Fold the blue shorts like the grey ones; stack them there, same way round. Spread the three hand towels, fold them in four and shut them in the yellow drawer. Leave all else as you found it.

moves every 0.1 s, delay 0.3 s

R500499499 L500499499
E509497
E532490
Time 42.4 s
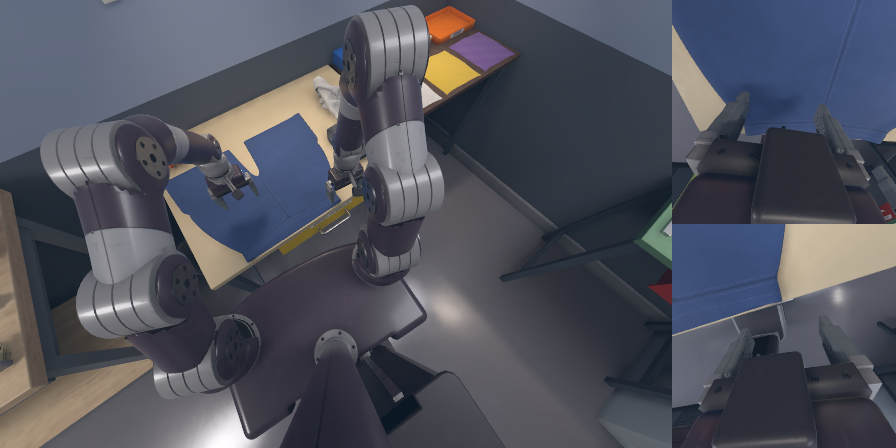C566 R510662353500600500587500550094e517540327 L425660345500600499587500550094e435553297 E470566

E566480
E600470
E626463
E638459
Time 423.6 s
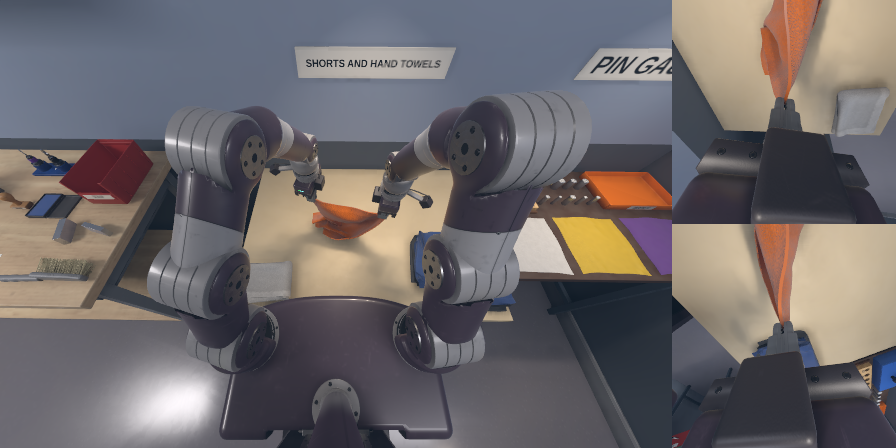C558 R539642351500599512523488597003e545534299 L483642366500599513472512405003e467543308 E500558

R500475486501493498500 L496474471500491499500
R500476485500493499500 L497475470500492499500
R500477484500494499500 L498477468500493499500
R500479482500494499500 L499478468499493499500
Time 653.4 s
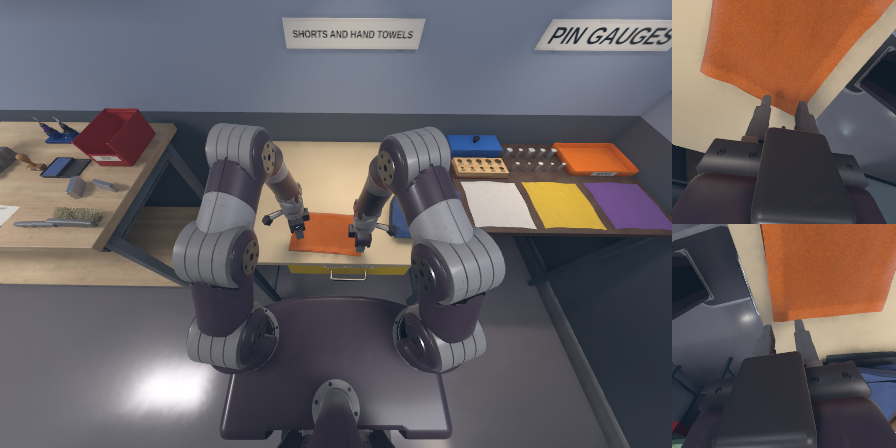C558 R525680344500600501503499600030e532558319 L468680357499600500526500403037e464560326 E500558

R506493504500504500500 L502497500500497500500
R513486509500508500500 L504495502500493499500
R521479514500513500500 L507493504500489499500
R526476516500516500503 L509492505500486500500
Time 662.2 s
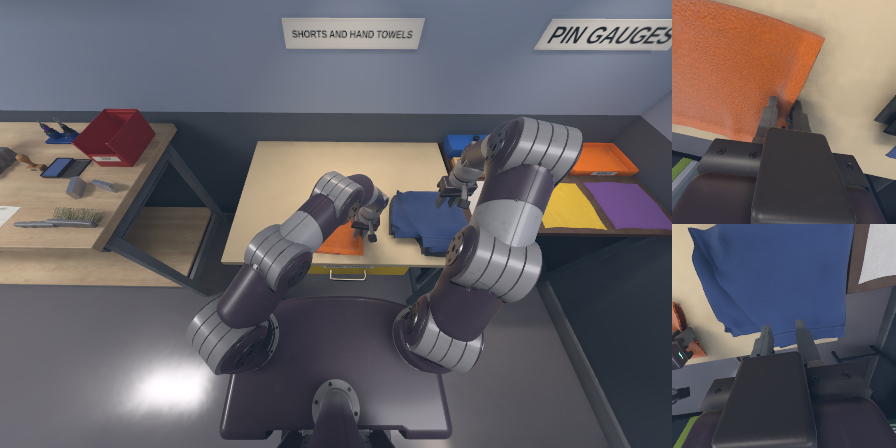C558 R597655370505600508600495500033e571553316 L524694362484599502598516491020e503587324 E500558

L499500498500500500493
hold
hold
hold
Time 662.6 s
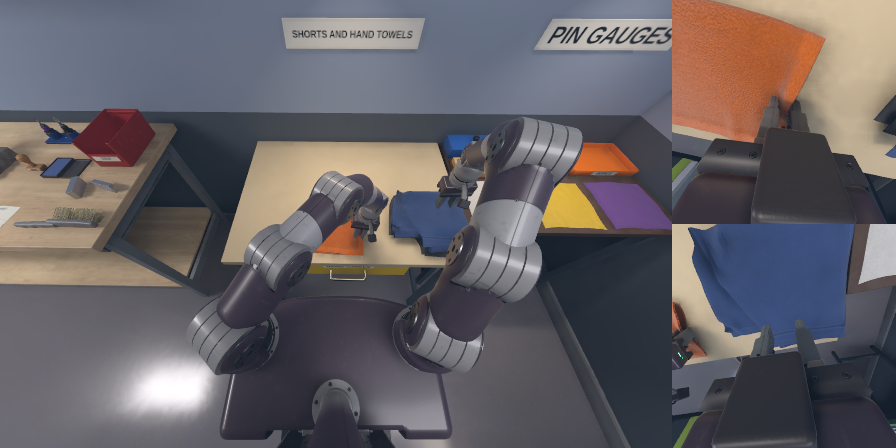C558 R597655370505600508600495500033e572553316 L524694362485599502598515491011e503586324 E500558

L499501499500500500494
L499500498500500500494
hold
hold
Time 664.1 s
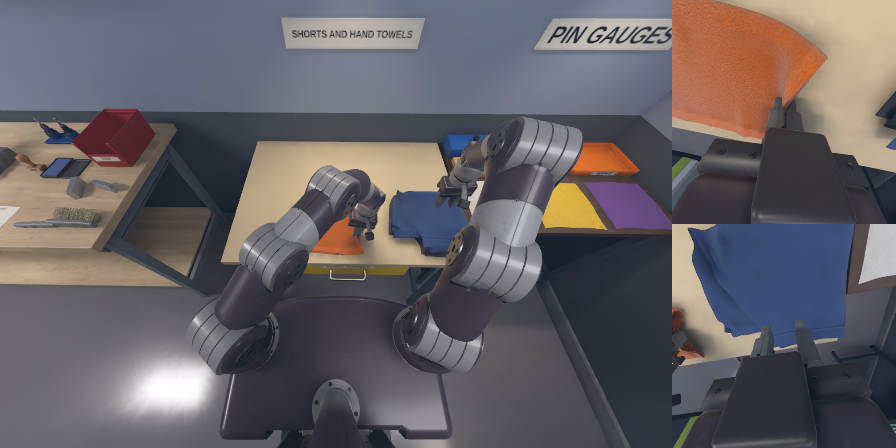C558 R597655370505600508600495500033e571553316 L521690362486599501599514492006e500581324 E500558

L477476502499499494500
L477475502499500493500
L477474501499500493500
L476478501499499493500
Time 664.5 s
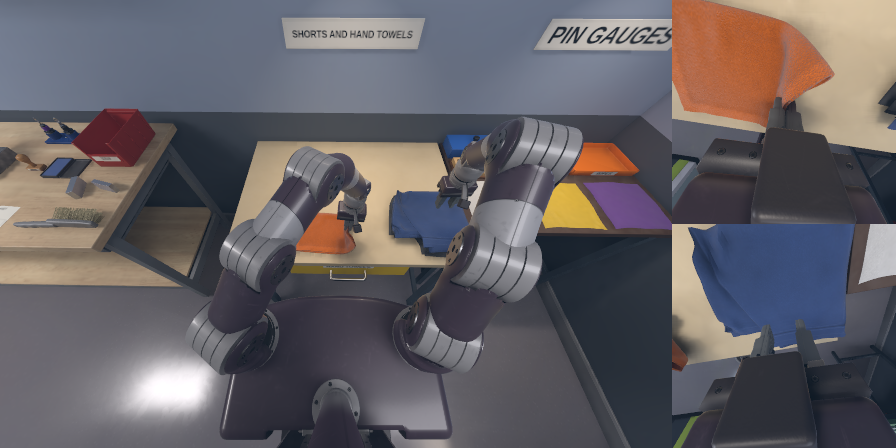C558 R597655370505600508600495500033e572553316 L512679363493600501599507492005e492570323 E500558

L475483501500499492500
L473490501500499491500
L470494502499500489500
L469498502499500488500
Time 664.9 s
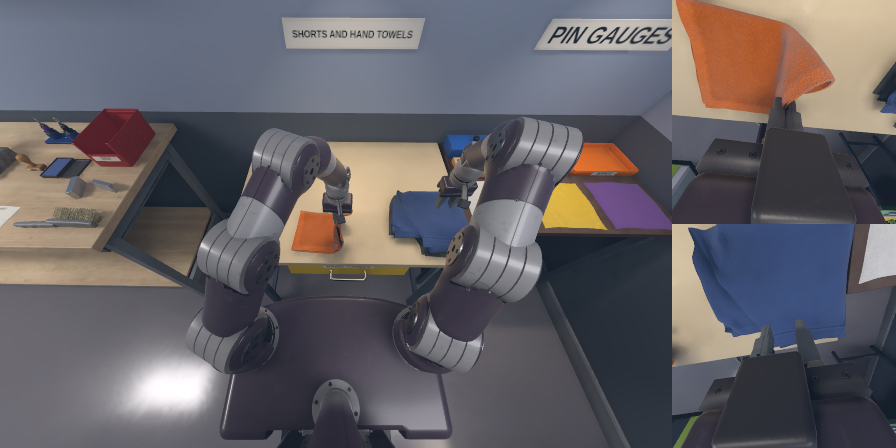C558 R597655370505600508600495500033e572553316 L503669364503600499600497493005e481560322 E500558

L470500501499499488500
L472505501499499488500
L474512501499500488500
L477519502500500488500
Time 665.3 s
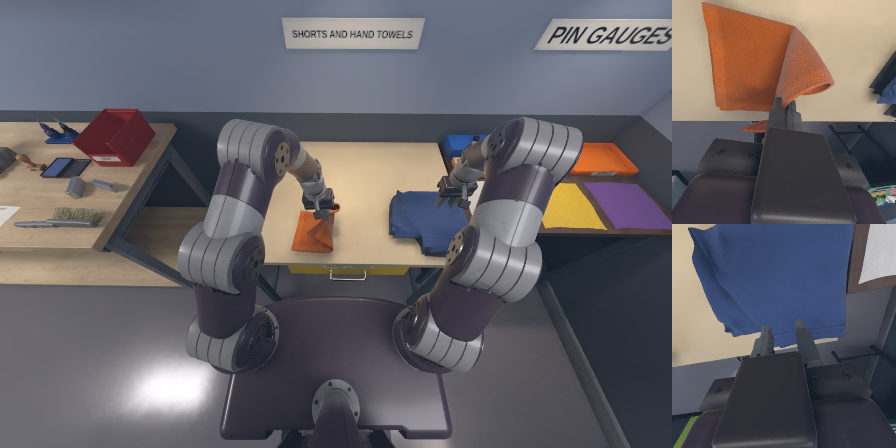C558 R597655370505600508600495500033e572553316 L491667365518598498598482494005e469556323 E500558

L478522502500500488500
L478523501500500489500
L479521500500499490500
L482518500500499492500
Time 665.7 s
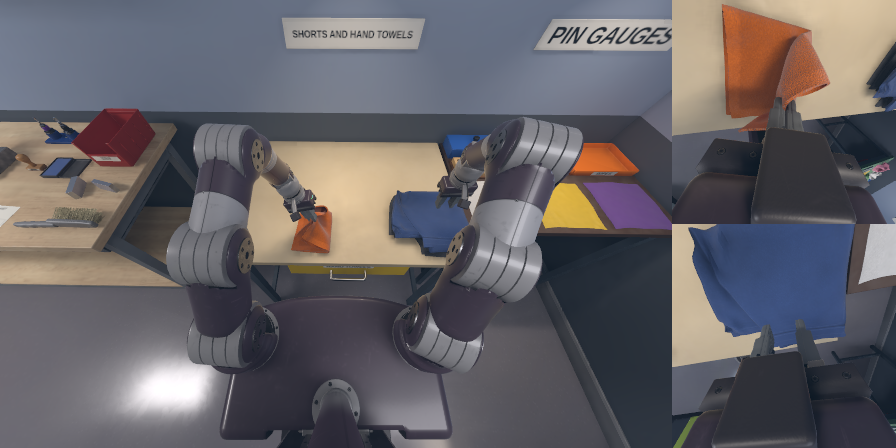C558 R597655370505600508600495500033e572553316 L481671366535594497593465495005e458561327 E500558

L487514500500500495500
L494507500
hold
L500499499
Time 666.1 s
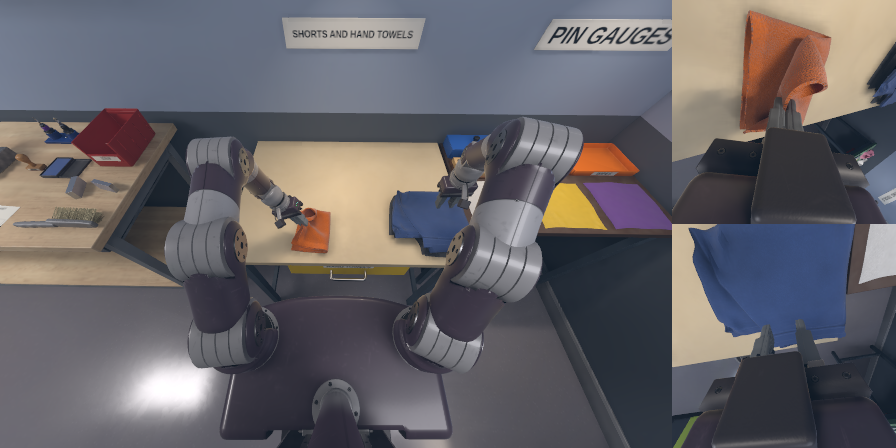C558 R597655370505600508600495500033e572553316 L473681366548587497587452496005e448571332 E500558

hold
L499499499500500499500
hold
L497503499501501501500
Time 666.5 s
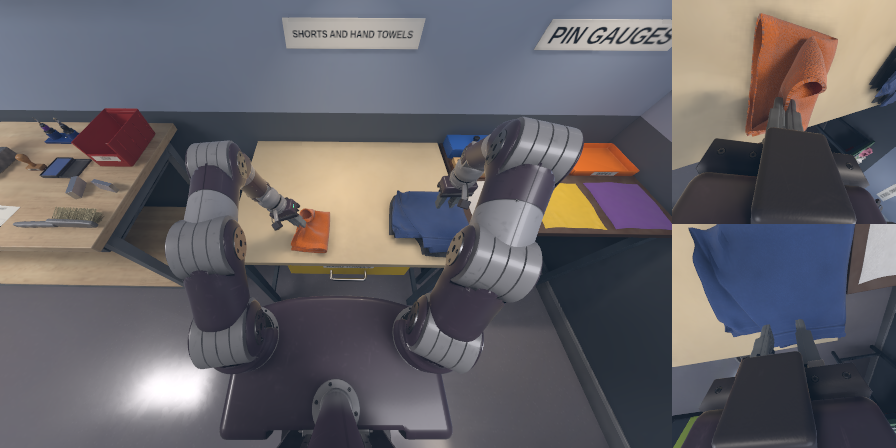C558 R597655370505600508600495500033e572553316 L471683367550587497587450496005e446573332 E500558

L495506498501502503500
L494508497501502504500
L494509497501502504500
L494510498501502506500
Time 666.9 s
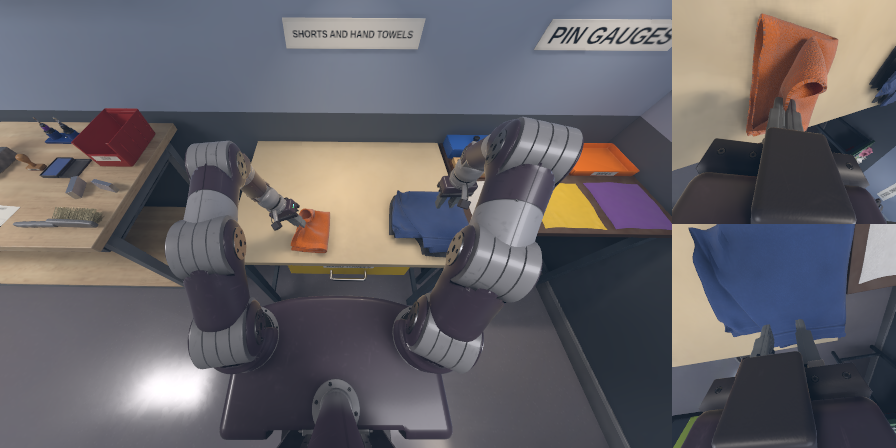C558 R597655370505600508600495500033e572553316 L471683367549587497587451495005e446573333 E500558

L494509498501501508500
L496505499501500506500
hold
L500500499500500501500
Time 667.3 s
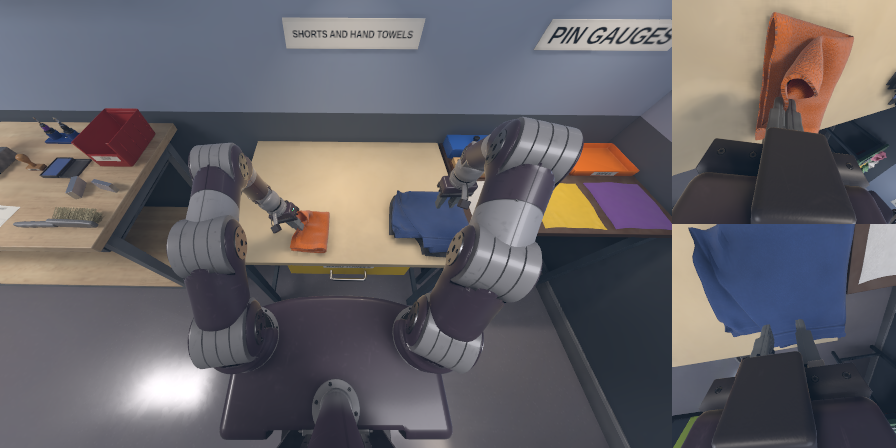C558 R597655370505600508600495500033e572553316 L468687366543590497590457492005e447575333 E500558

hold
hold
L499499499
hold
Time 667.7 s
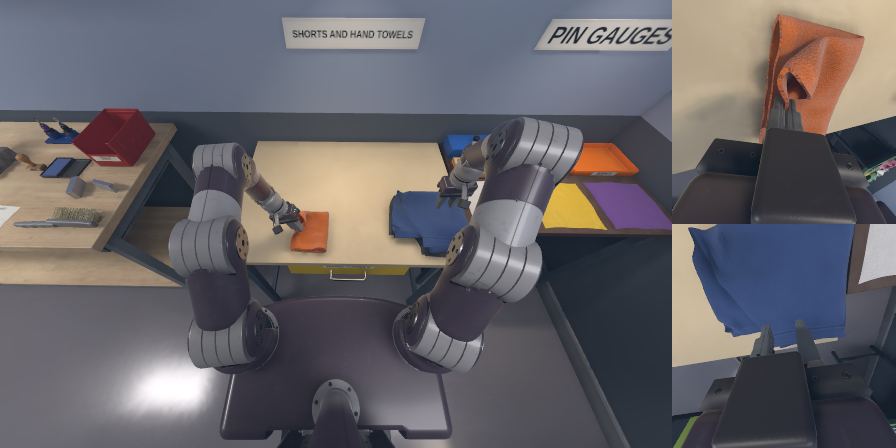C558 R597655370505600508600495500033e572553316 L467689366538592497592461492005e448575333 E500558

L500499499500500502510
L500499498500500506500
L498498498500500508517
L495498499501500508500
L491499500501500506500
L487501499
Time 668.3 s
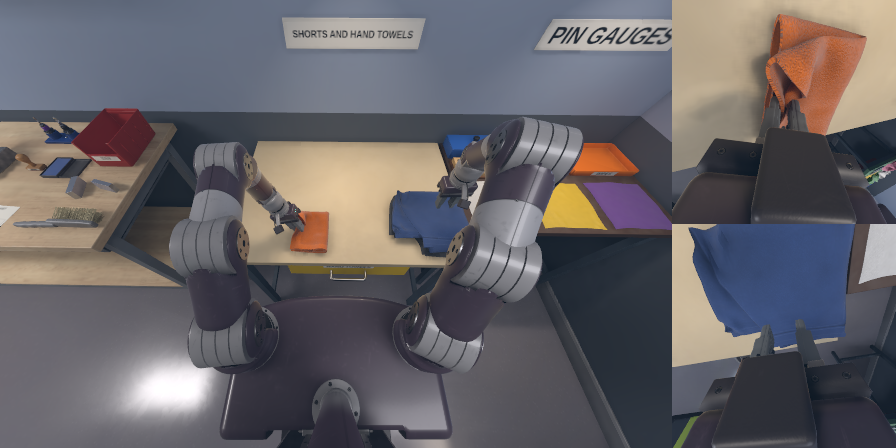C558 R597655370505600508600495500033e572553316 L468689366535594497593465492015e450574333 E500558

L484500499500500501497
L483499500500500500508
L484498500
L487497499
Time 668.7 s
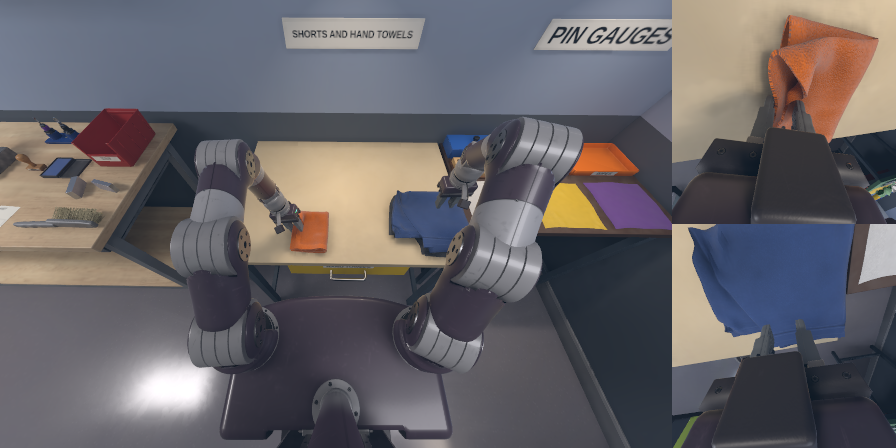C558 R597655370505600508600495500033e572553316 L464689366527596498596473492028e450573333 E500558

L490494499500500502497
L493491499500500503500
L495488500500499503500
L496485500500499503500
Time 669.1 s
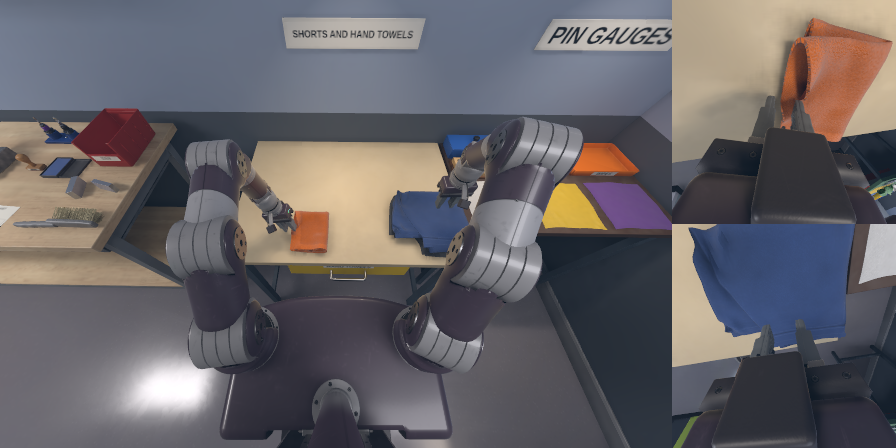C558 R597655370505600508600495500033e572553316 L458688366527596498596473492026e446572332 E500558

L497484499500499503497
L498486498500499503500
L499490499
L499495499
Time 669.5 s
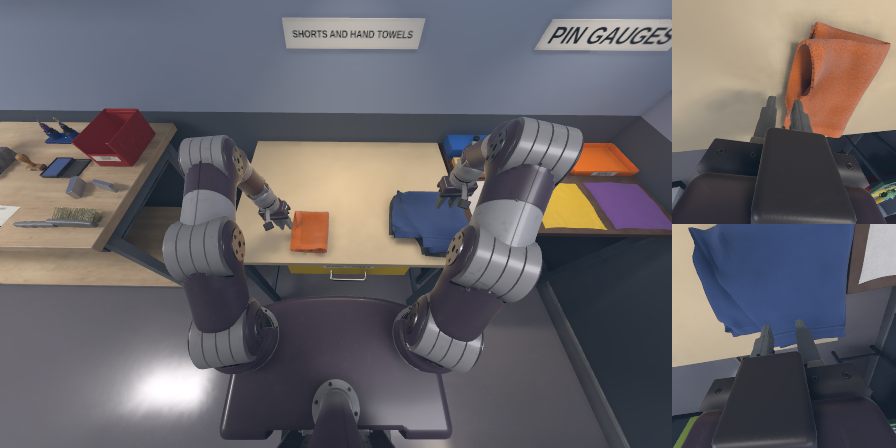C558 R597655370505600508600495500033e572553316 L455684366523597498597477493023e446569331 E500558

hold
hold
hold
hold
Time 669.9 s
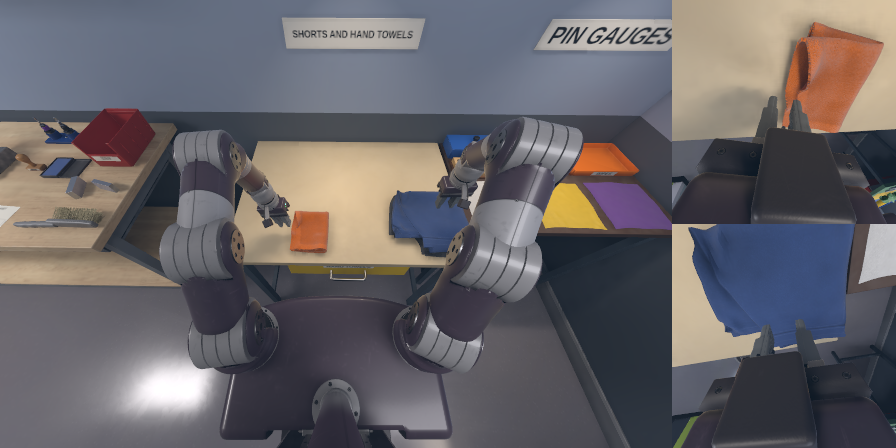C558 R597655370505600508600495500033e572553316 L455680366520598498598479494020e447565329 E500558

L500499499
L501499499
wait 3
L508499499501499501497
L516500499501498503500
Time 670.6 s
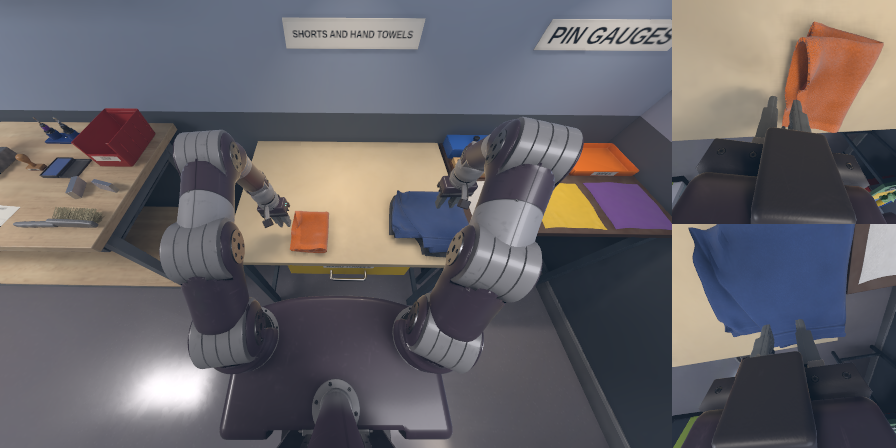C558 R597655370505600508600495500033e572553316 L455680366521598498598479494020e447565329 E500558

L524502499501497505494
L527504499500496505495
L526508498500496505500
L521513498501498505500
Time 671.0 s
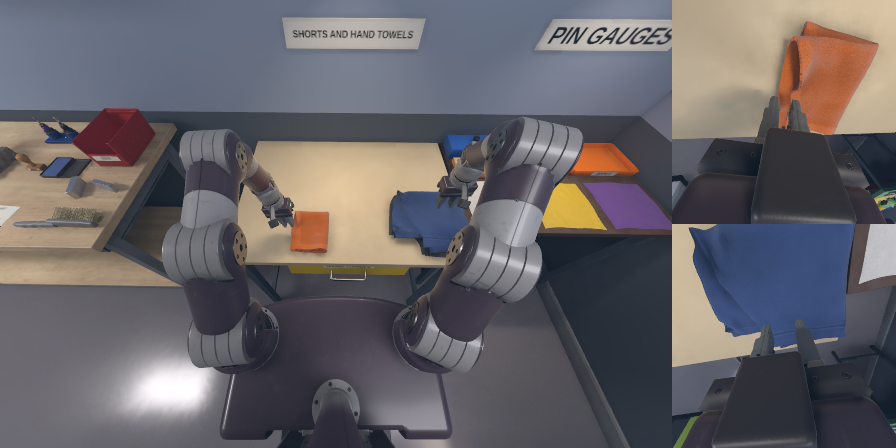C558 R597655370505600508600495500033e572553316 L459680366518598499598482495013e450565329 E500558

L516516497501499503500
L510516498500500502500
L504510499
hold
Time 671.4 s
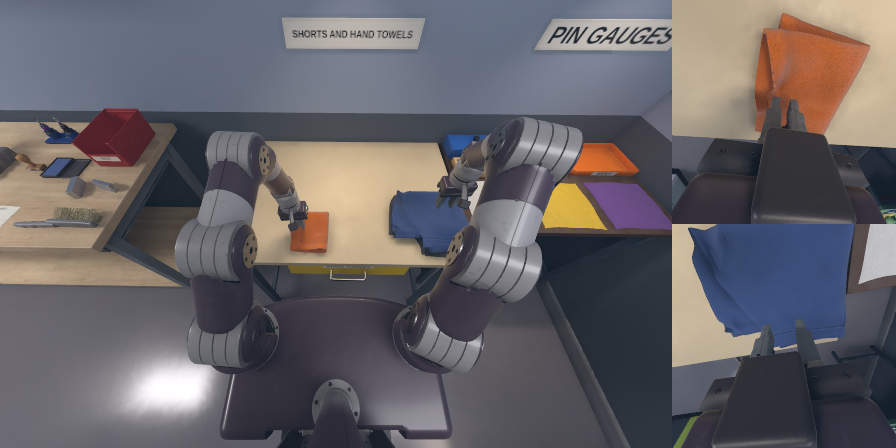C558 R597655370505600508600495500033e572553316 L469685366510600500600490499012e459566330 E500558

hold
hold
hold
L500500499
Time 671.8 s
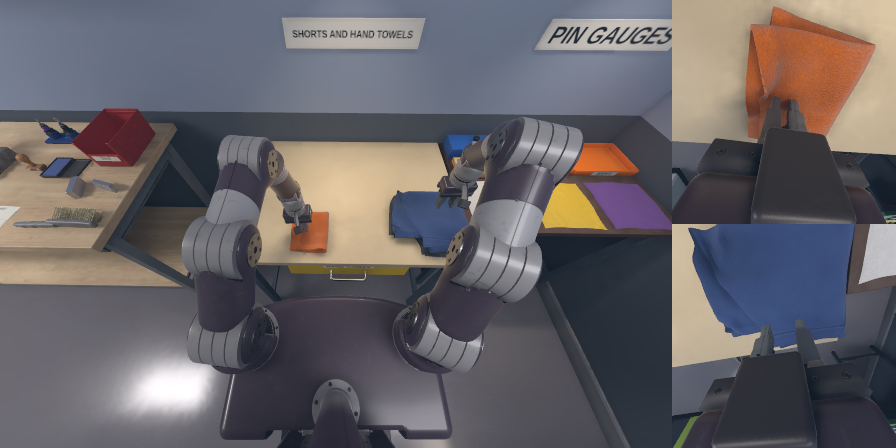C558 R597655370505600508600495500033e572553316 L471688365508600500600492500012e462570332 E500558

L500502499
L499504499
L499504499
L499505499
L500505499
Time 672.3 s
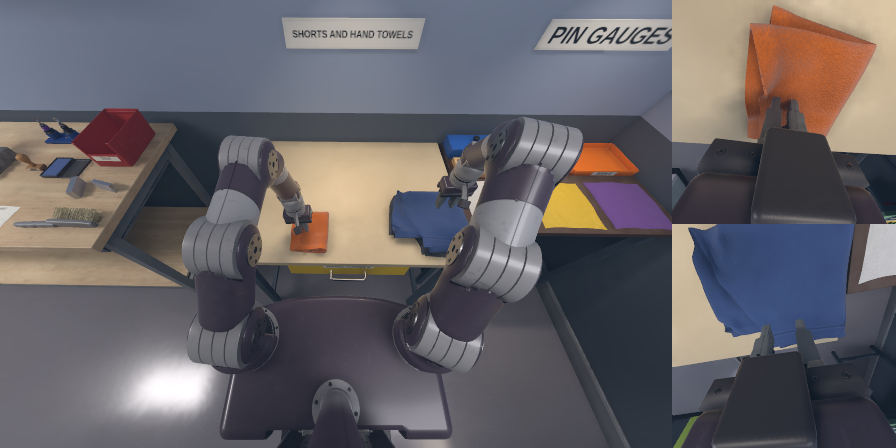C558 R597655370505600508600495500033e572553316 L471689365509600500600491500012e462570332 E500558

L500506499
L499506499
L499497499
hold
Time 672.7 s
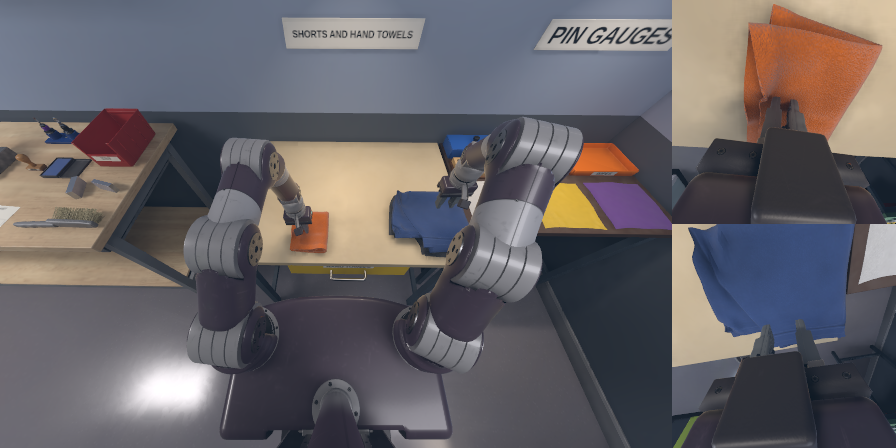C558 R597655370505600508600495500033e572553316 L471691365509600500600491500012e462572333 E500558

hold
hold
hold
hold
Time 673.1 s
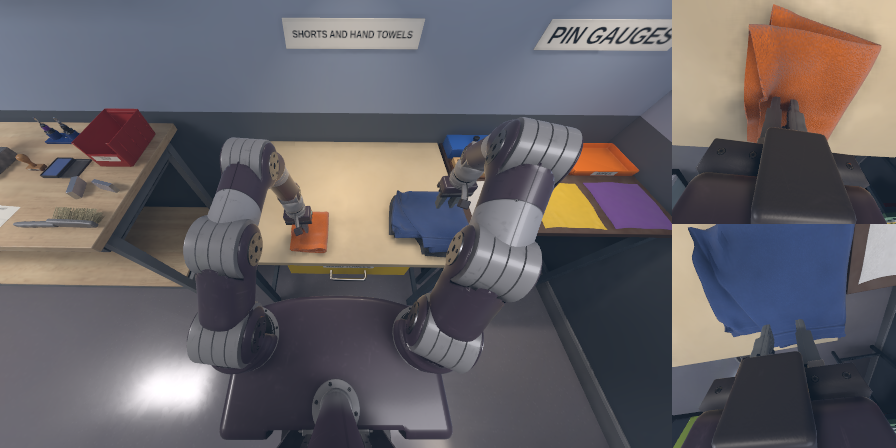C558 R597655370505600508600495500033e572553317 L471691365509600500600491500012e462572333 E500558

hold
L497500499
L492500499
L486500499
L481501498500499500500
L477501498
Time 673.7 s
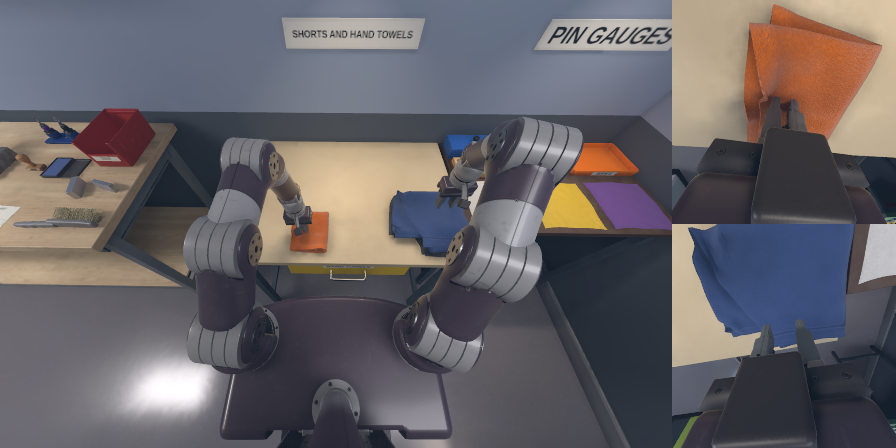C558 R597655370505600508600495500033e572553316 L471691365509600500600491499012e462572333 E500558

L476501498
L476501499
L476501499
L476501498500499501500
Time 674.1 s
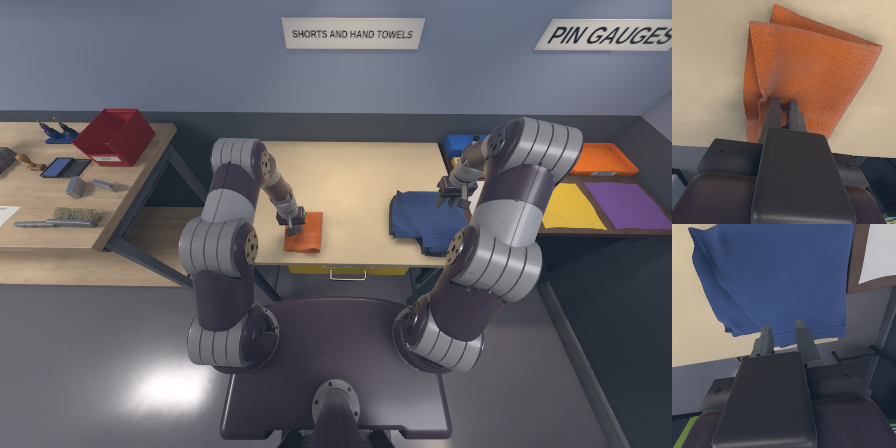C558 R597655370505600508600495500033e572553316 L464691365509600500600491500012e457572333 E500558

L476502498
L476502498
L475501499
L476501499500499500500
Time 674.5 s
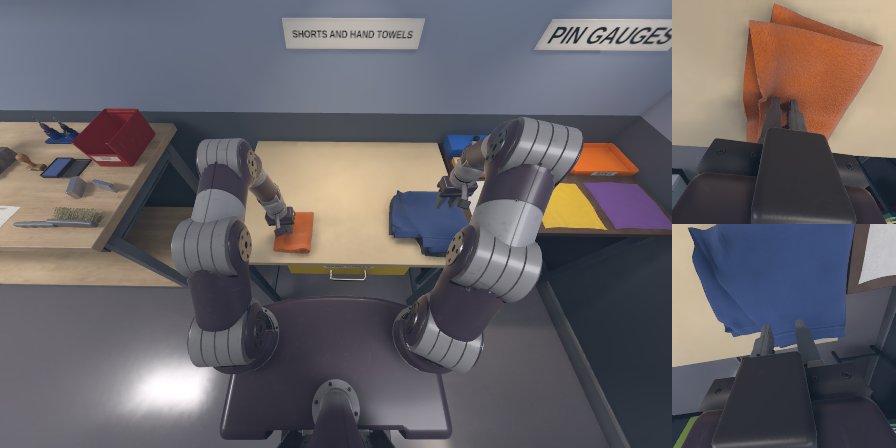C558 R597655370505600508600495500033e572553316 L454691365509600500600491501012e451572333 E500558

L476502499
L476502498
L475501498
L475502498
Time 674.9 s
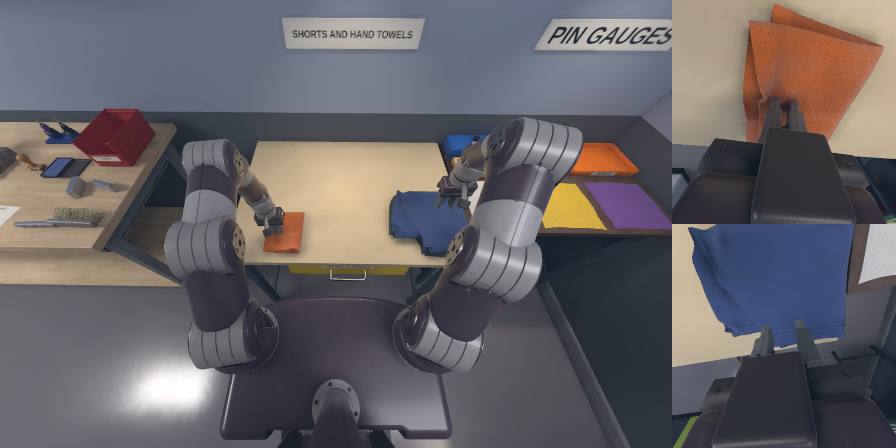C558 R597655370505600508600495500033e572553317 L445691365509600500600491502012e444572332 E500558

L476502499
L476501499500499501500
L476502498
L476502498
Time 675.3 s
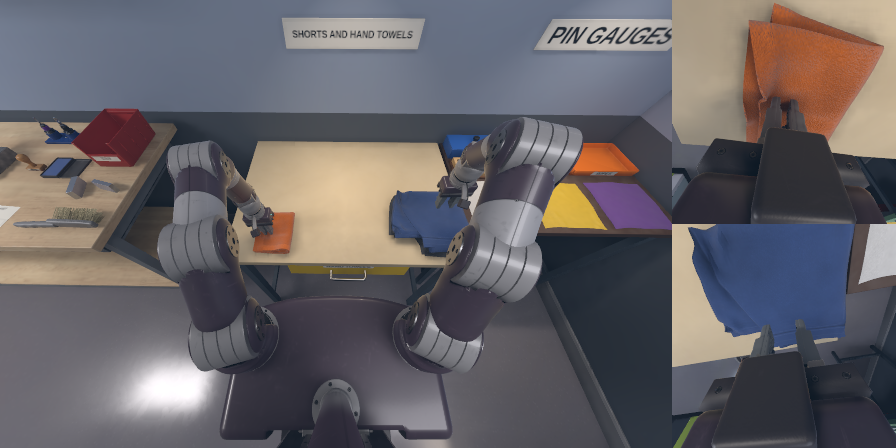C558 R597655370505600508600495500033e572553317 L435692365509600500600491502012e438573332 E500558

L476502498
L477502498500499500500
L482502499
L488501499
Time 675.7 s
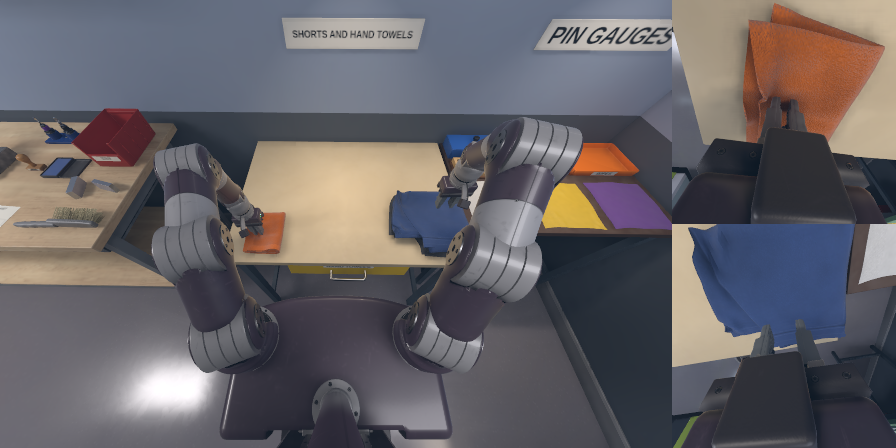C558 R597655370505600508600495500033e572553317 L425692364509600501600491503012e432574331 E500558

L493501499
hold
hold
hold
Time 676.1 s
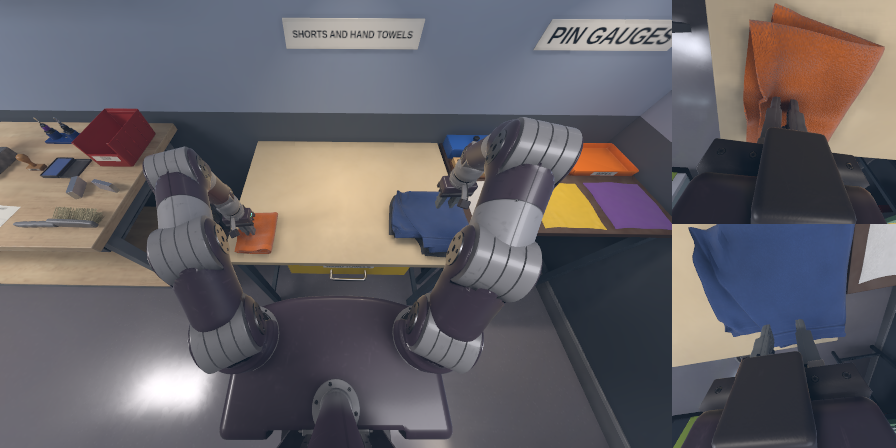C558 R597655370505600508600495500033e572553317 L418692364509600501600491504012e427575330 E500558

L500493500
L500483500499501500503
L501473499499501501500
L502466498500501502507
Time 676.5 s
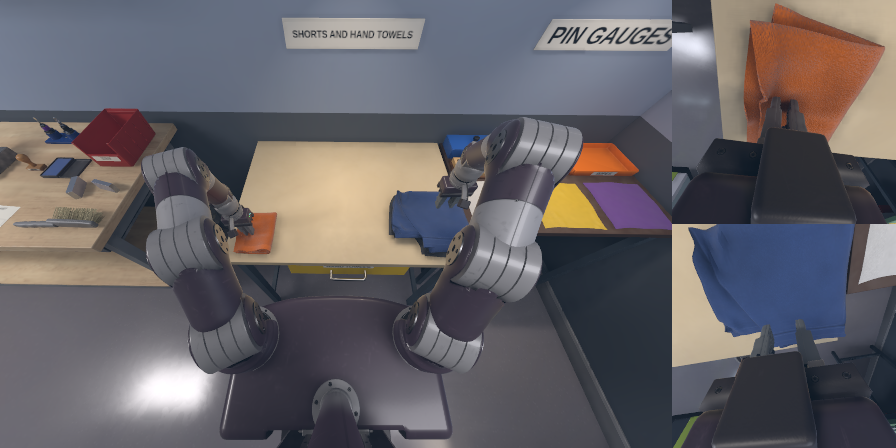C558 R597655370505600508600495500033e572553317 L418691364509600501600491504012e427575329 E500558

L506464496500501503500
L510465493500501503508
L514466489500502504500
L517468486500502504504
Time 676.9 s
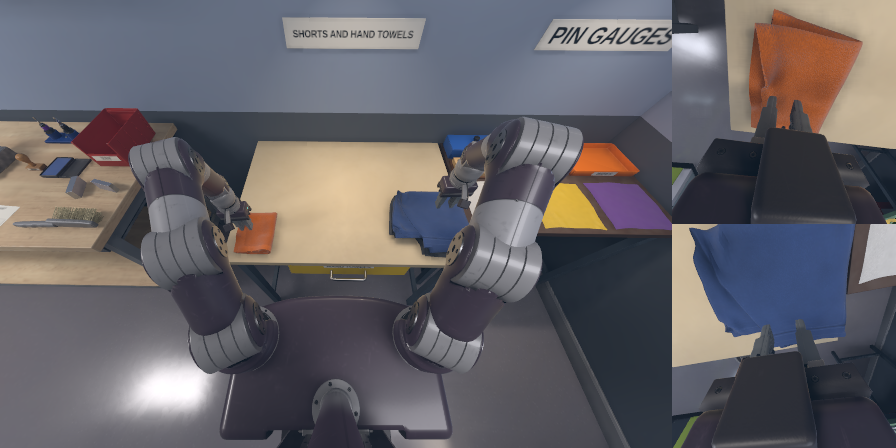C558 R597655370505600508600495500033e572553316 L418680364507600500600493503022e429568326 E500558

L517474486499501503500
L515481489499501502500
L509490493
hold
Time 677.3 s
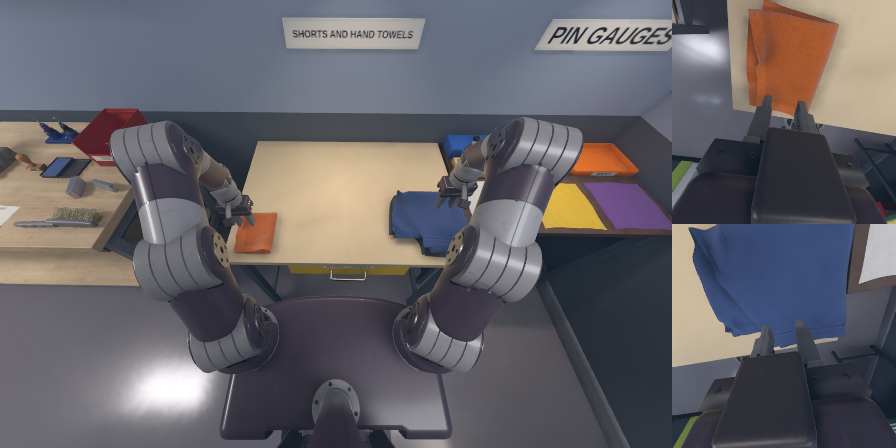C558 R597655370505600508600495500033e572553316 L424666359501600500600499500034e436555319 E500558

hold
hold
L500499499 E499500
E486497
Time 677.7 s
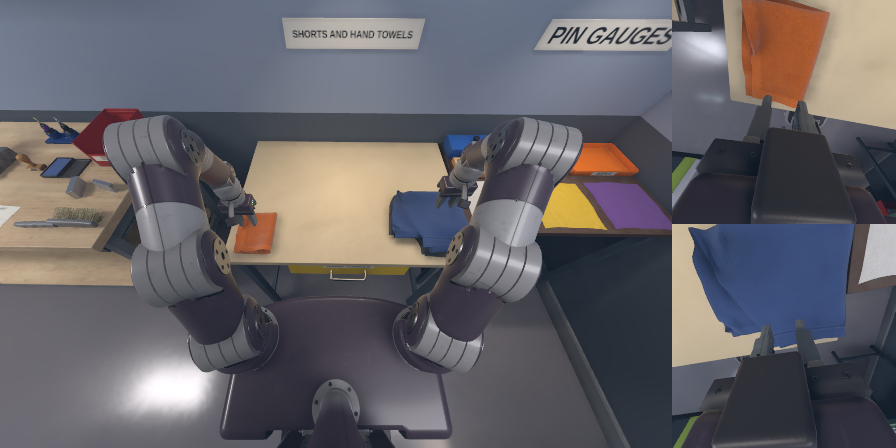C558 R597655370505600508600495500033e572553317 L427663357500600500600500500034e440551316 E500558

E463492
E431486
E399479
E371473
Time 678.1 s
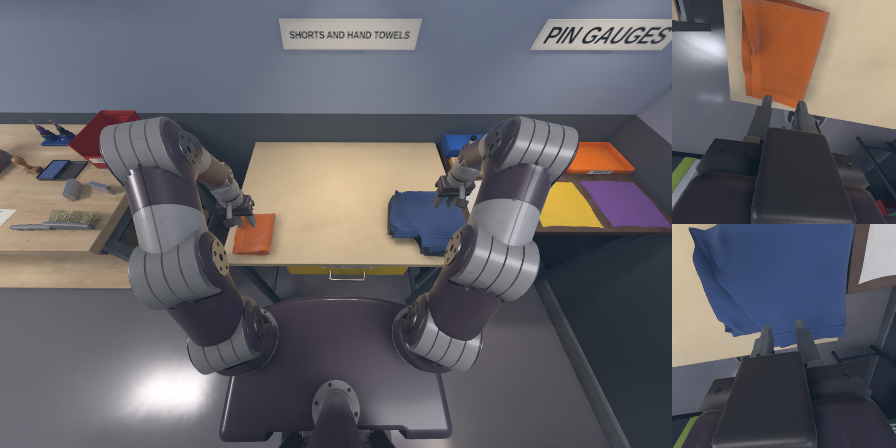C557 R594655372505600508600495502033e570553318 L424663355500600500600500502034e438551314 E498558

E351469
E339466
E337466
E344467
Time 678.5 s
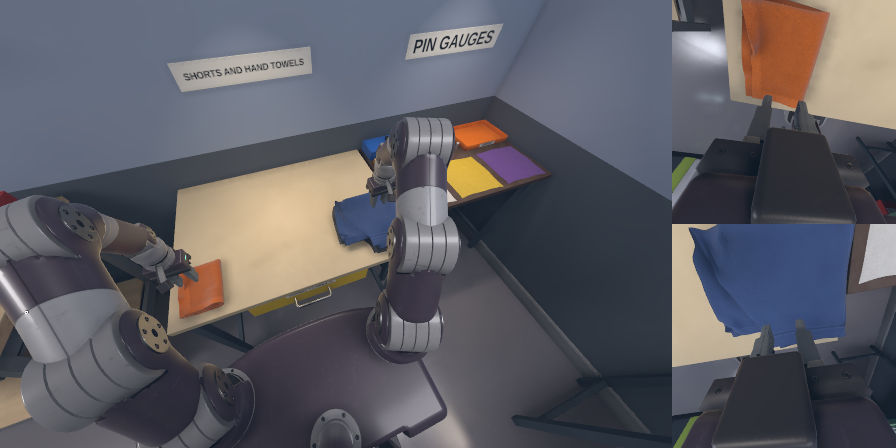C552 R530656396501600510590495543033e531554337 L382664311500600499590500543034e411552279 E474553

E359471
E384476
E415482
E449489
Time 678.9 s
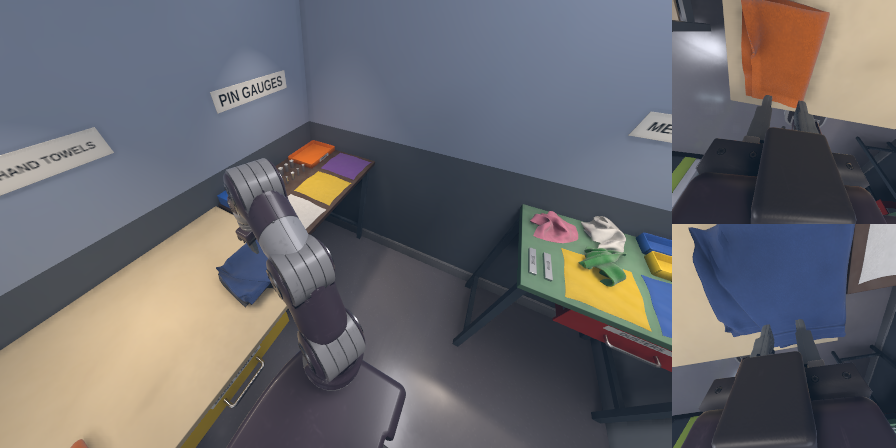C544 R423659375495600508543495590033e460556330 L360667217500600500544500590034e403555210 E436544

hold
hold
hold
hold
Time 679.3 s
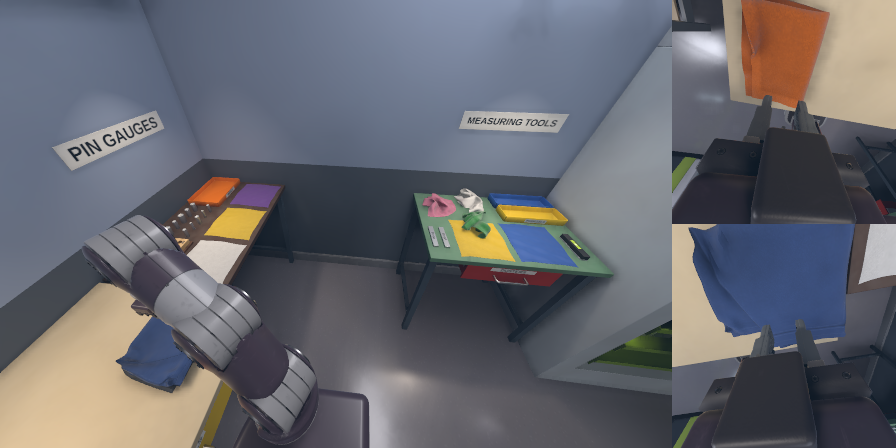C540 R378660337492600506509495599033e428558308 L375668167500600500509500600034e417556176 E415540

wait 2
R505497491500497500500 L503495504500503500500
R509495481500493499500 L505491508500506500500
R513492471499490498500 L507486513500510500500
R516490465499488497500 L509484516500513500500
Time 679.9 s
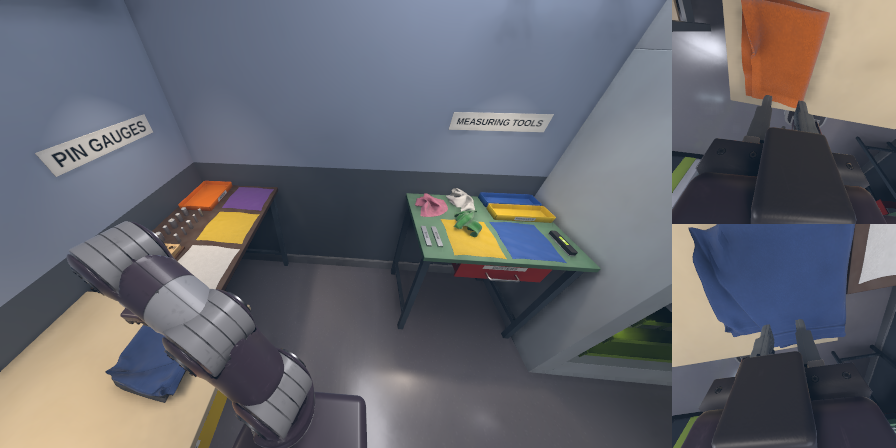C540 R376660335492600506507495600033e427558306 L376668165500600500507500600034e418556174 E414540

R517489462499486497500 L509483518500514500500
R517490461499485498503 L509483518500514500500
R517490461498486498500 L509482518501514500500
R517490461498486497500 L509482518501514500500
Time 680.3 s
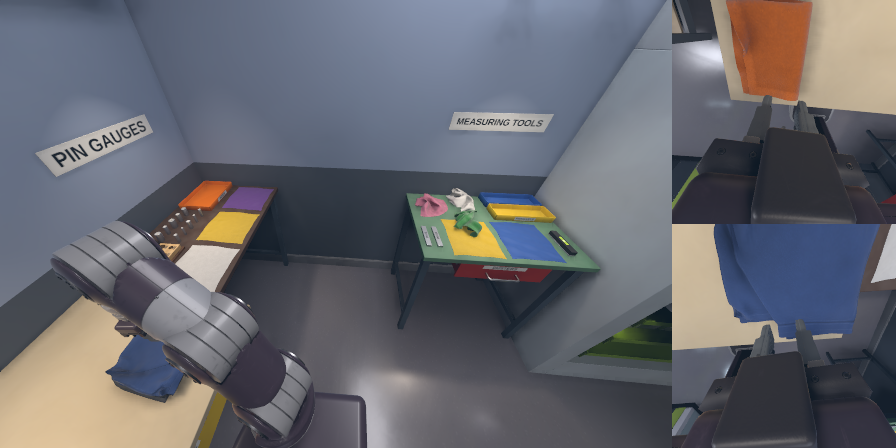C540 R380658324494600504494495600033e430553300 L378663170500600499521500598034e422552177 E414540

R518490461498486497500 L509482518500514500500
R517490463499486497500 L509483517500513500503
R514491468499488497500 L508486515501511500500
R511493475499491498500 L506490511501509500500
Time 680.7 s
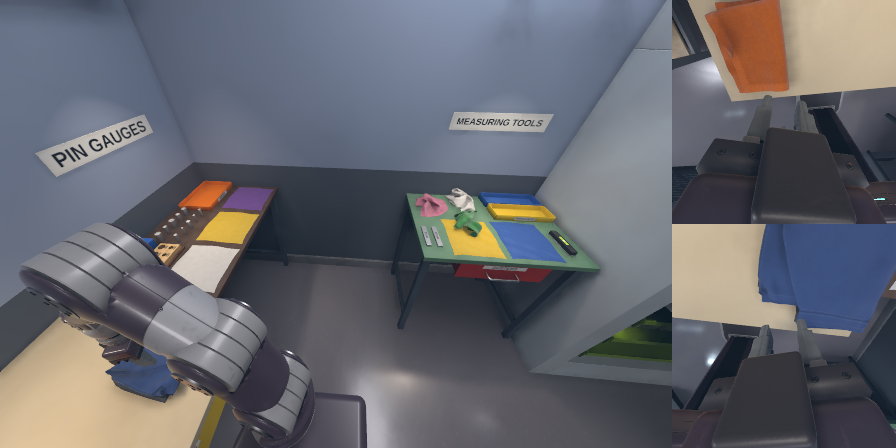C540 R387654308496600502474497596036e436547292 L382656177500600500540500592034e428547182 E414540

R507496486499495499500 L503494506
hold
hold
hold
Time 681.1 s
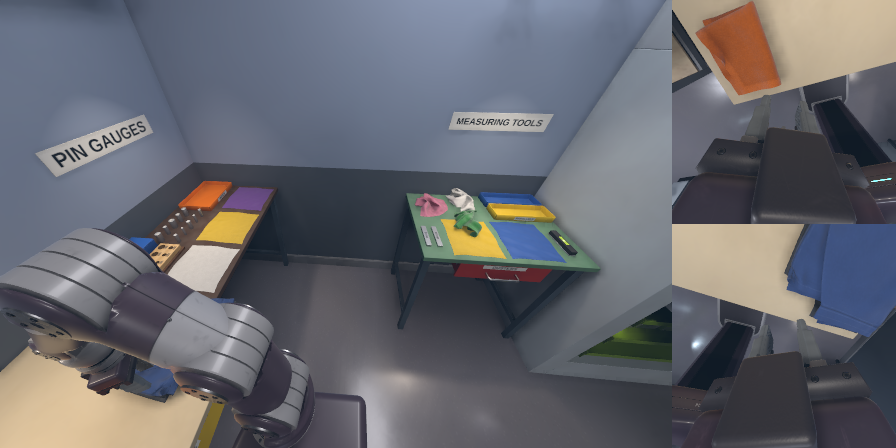C540 R392650295500600501458499591036e441544286 L384651183500600500555500584037e433544185 E414540

hold
hold
hold
hold
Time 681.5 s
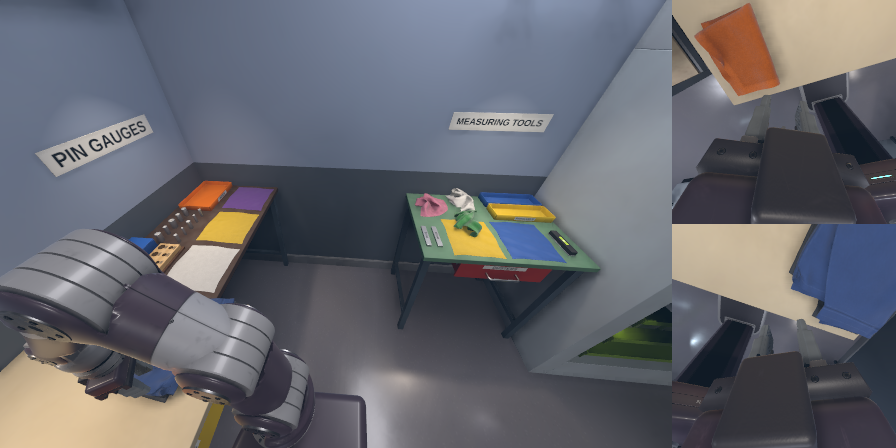C540 R393650294500600501456500590036e441543285 L385650184500600500556500583037e434543185 E414540

R500500501
hold
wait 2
E507501
E525505
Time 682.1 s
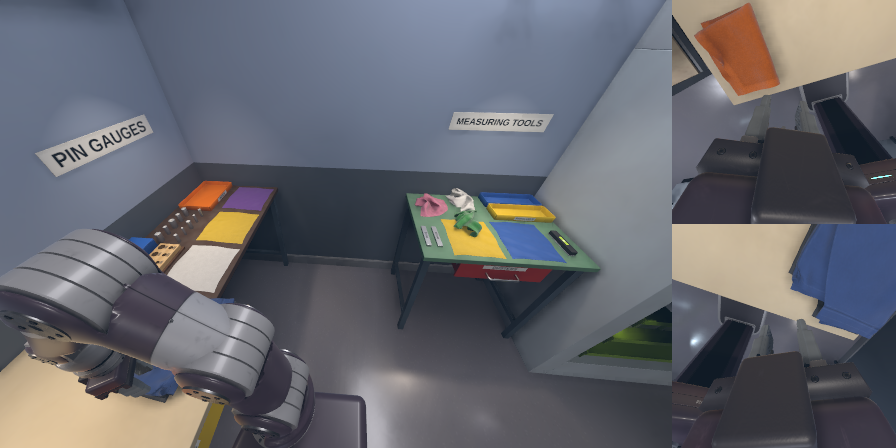C540 R392650294500600500456500590036e441543286 L385650184500600500556500583037e434543185 E414540

E553510
E585516
E615522
E640526
E656529
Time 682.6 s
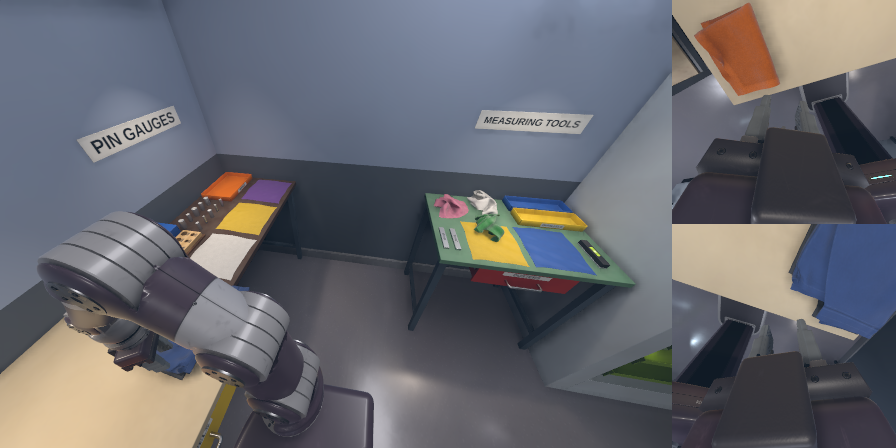C541 R401650307500600500468500595036e448543293 L380650199500600500565500576037e429543194 E421541

E663530
E661530
E650528
E629524
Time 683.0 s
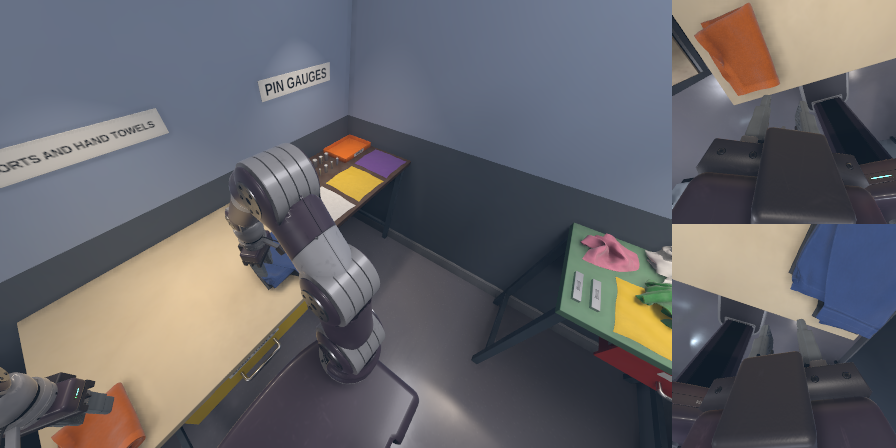C547 R459648352500600500525500597036e491541314 L382648273500600500596500528037e420541242 E454547

E601519
E568513
hold
hold
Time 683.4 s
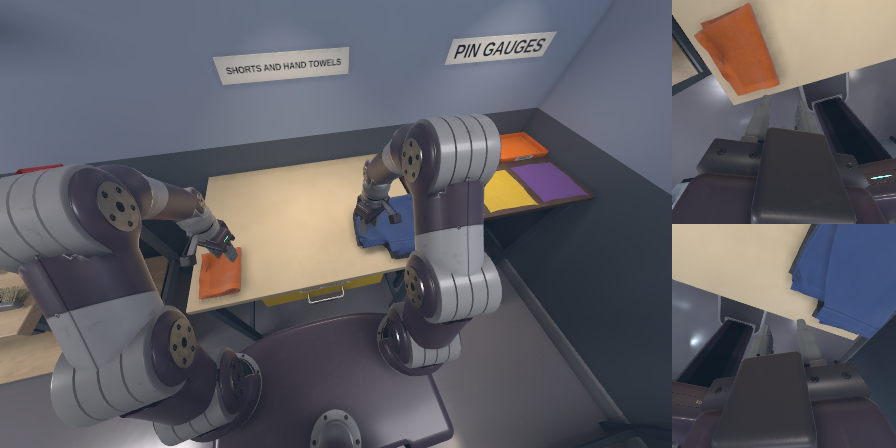C554 R537646357500600500576500565036e540539307 L428646337500600500594500467037e441539290 E490554

hold
hold
hold
hold
